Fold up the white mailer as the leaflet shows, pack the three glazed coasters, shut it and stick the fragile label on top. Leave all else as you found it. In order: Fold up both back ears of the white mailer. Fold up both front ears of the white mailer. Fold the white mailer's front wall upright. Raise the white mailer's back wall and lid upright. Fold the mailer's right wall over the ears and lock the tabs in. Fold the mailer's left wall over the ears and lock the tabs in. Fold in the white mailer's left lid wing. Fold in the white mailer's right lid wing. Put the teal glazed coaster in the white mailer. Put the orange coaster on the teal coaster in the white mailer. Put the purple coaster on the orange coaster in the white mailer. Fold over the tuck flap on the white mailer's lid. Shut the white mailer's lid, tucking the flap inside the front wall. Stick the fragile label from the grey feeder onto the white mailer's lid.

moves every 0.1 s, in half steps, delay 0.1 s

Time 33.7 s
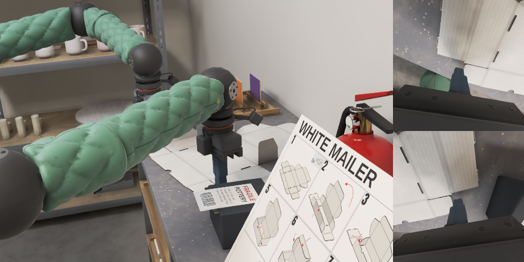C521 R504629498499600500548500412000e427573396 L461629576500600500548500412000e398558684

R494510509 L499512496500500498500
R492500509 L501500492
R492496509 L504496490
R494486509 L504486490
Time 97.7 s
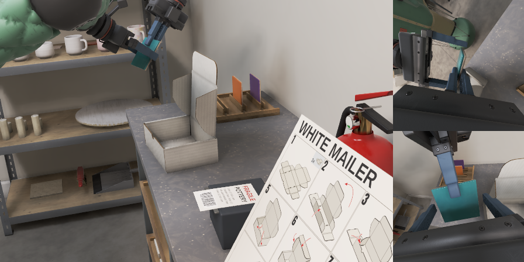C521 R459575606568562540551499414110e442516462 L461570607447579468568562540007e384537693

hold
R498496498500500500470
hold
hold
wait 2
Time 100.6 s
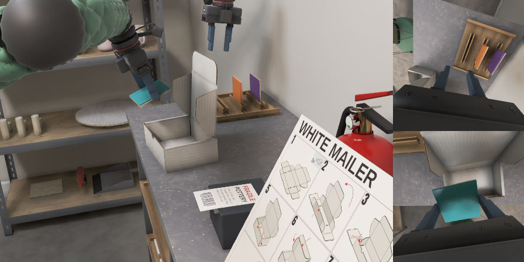C521 R466595565523597512539502408089e440528434 L515585639489599496596511526040e398537677

R561542474484508532500 L566534540508510475500
R565542479484508532500 L529514519506506487500
R551532485488506524500e522534536 L505500505
R522512492
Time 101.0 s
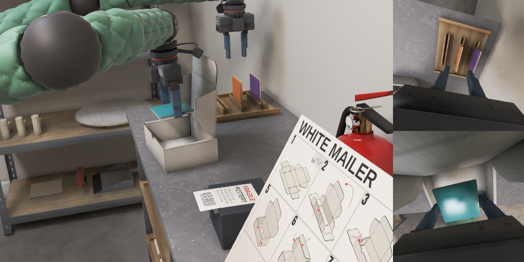C521 R479605560500600500533500406089e444535439 L525590645500600500598500521040e400539676

hold
R496494499500500500500
hold
hold
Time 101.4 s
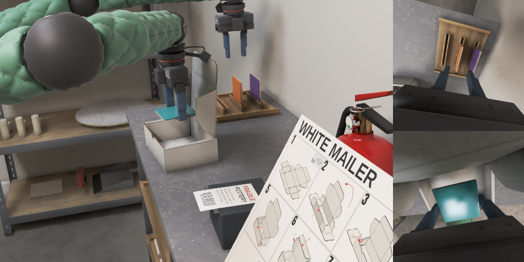C521 R479605560500600500533500406089e444535439 L524590645500600500598500521040e400539676

hold
hold
R496494499
hold
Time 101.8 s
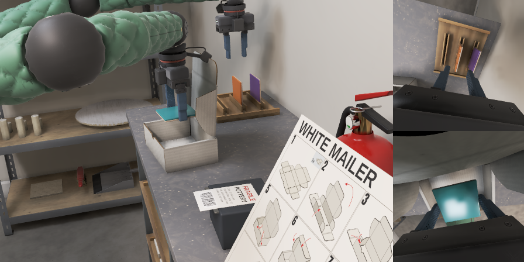C521 R479605560500600500533500406089e444535439 L524590645500600500598500521040e400539676

R498494498
hold
hold
R498542500 L498538498e519526485
R498590500 L496578497e522544490
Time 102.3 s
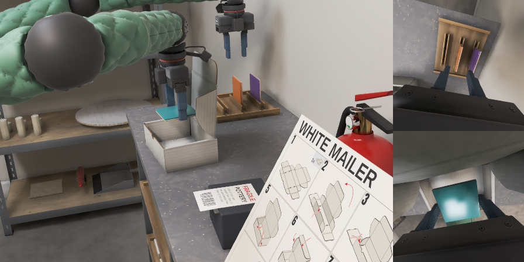C521 R479606560500600500533500406089e444536439 L524591645500600500598500521040e400540676

R500612500 L498588500e522552492
R500600500 L498570500e518544491
R496566497502500498500 L496554499
R496532497 L496544499
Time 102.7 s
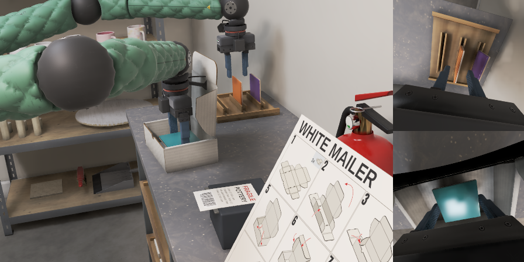C521 R480629560499600499533500406089e447547440 L524609645500600500598500521040e401547678

R498510498 L496524497500500500500
R498506498
L498498498
hold
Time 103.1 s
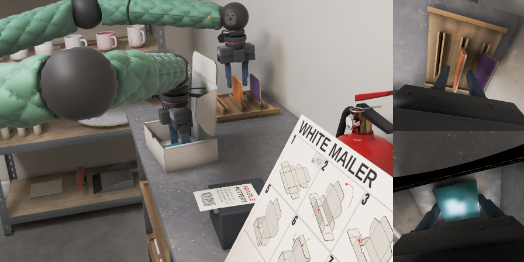C521 R479632560500600500533500406089e447548440 L524614645500600500598500521040e401549678

R498500500
hold
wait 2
L496494499
L496494501
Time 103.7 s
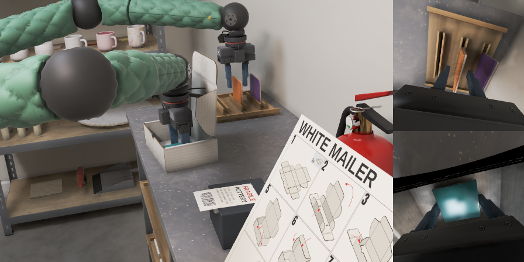C521 R479632560500600500533500406089e447548440 L524614644500600500598500521040e401549678

hold
hold
hold
R498500500500500500520 L498496498500500500460
hold
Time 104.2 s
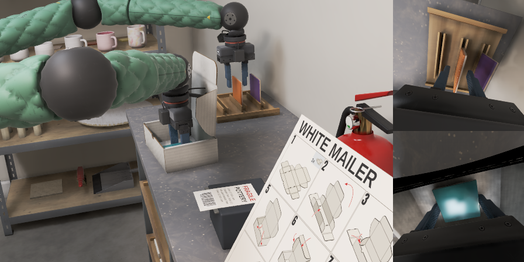C521 R479632560500600500533500406089e447548440 L524614645500600500598500521040e401549678

hold
hold
hold
hold
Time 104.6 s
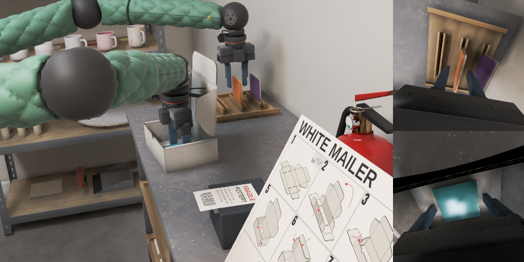C521 R479632560500600500533500406109e447548441 L524614645500600500598500521026e401549678

hold
hold
hold
hold
R498476498 L498486500
